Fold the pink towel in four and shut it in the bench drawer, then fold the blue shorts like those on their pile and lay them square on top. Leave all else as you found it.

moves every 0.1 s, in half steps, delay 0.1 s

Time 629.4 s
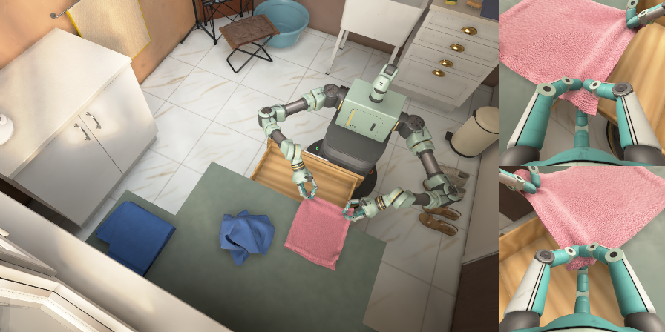C561 R572839396537565434410542492002t500491645i506498641m491507645e525817499 L613840374425566495458458580004t500511643i508497643m492495643e723822391

R499456506515500493500 L499456506512500493500
R498454507515500493500 L501454507515500493500m528517476
R498452507515500493500 L501452507516500492500
R496450508514500491500 L501450507516500492500i472514476
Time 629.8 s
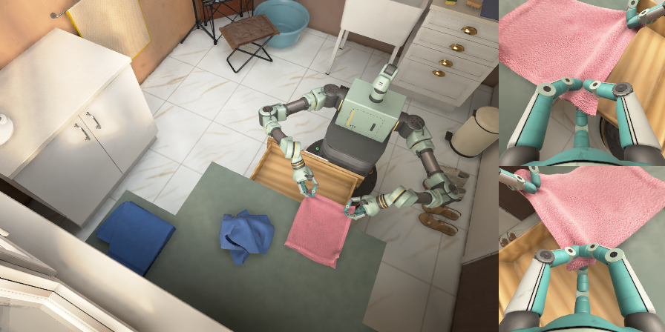C561 R572833397539569439412546495002t500491645i506498641m492507645e526812496 L612833375427569500456454577004t500511643i508497643m492495643e720817391

R496448508516498492500 L499448508515500490500
R496448508516500492500 L499448508515500490500
R498446510518500490500 L499446508518500490500t500479486
R496446511518500490500 L499446508518500490500
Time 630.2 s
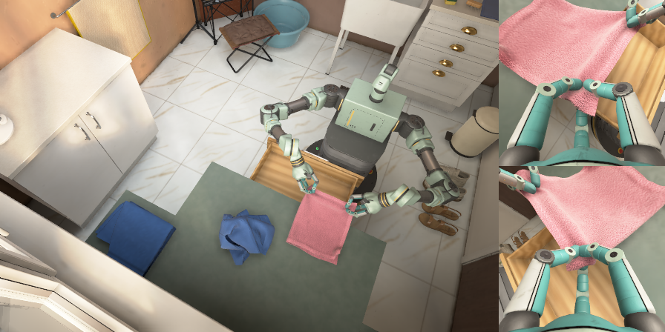C561 R572825398543572446414551500001t500491645i506498641m492507645e528805493 L612825376431572507453449572004t500511643i508497643m492495643e714809390

R496444511516500492500 L499444508518500490500
R495440512516500492500 L498440510515500490500
R495436512515500493500 L498436510514500491500
R494432515515500493500 L497430513512500493500
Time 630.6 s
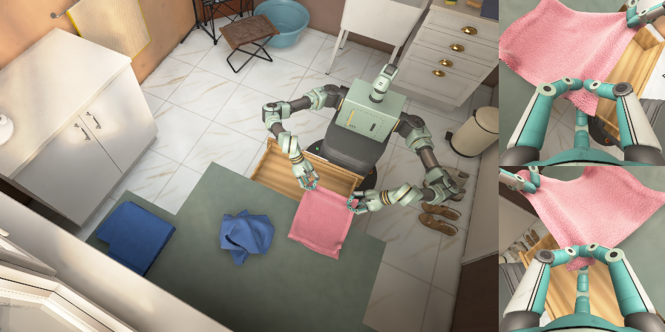C561 R571816399547575453417556505001t500491645i506498641m492507645e531798491 L612816378435575514450444566004t500511643i508498643m492495643e709801391

R494428515512500493500 L496428514513500494500
R493426516512500493500 L494426515515500493500
R491426515515500493500 L494426515515500493500
R491428518515500493500 L493426516514500491500
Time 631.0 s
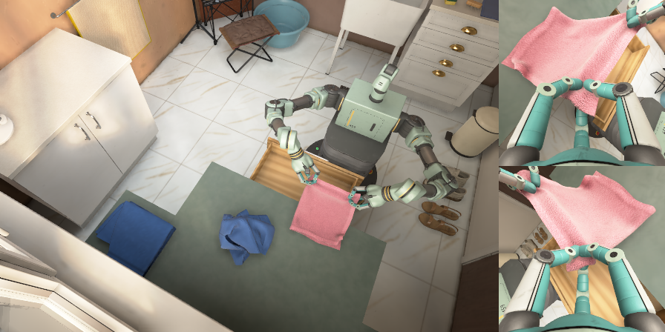C561 R570805402551576459420559509001t500491645i506498641m492507645e534790489 L611805380438576520448441562004t500511643i508498643m492495643e704793392

R490430519515500493500 L494430518514500491500
R492434522515500493500 L492436519514500491500
R491442523515500493500 L492442522514500491500
R491452523515500493500m530480472 L492452522514500491500
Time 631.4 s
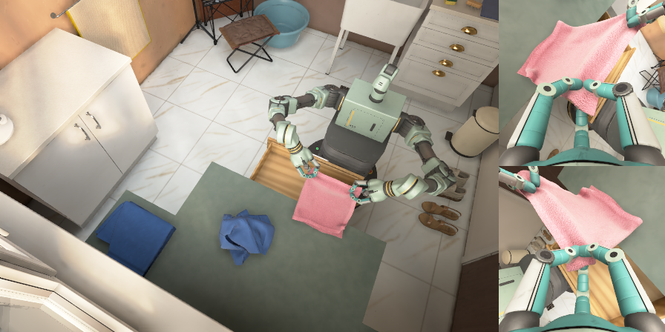C561 R569795404554577465422561514001t500491645i506498641m492507645e538782487 L609795383442577526445439557004t500511643i508498643m492495643e697784395

R489462527515500493500 L492462525514500491500
R488474530512500493500 L490474529512500493500
R486482537511500494500 L489482534511500494500
R485490545509500495500 L489490543509500495500
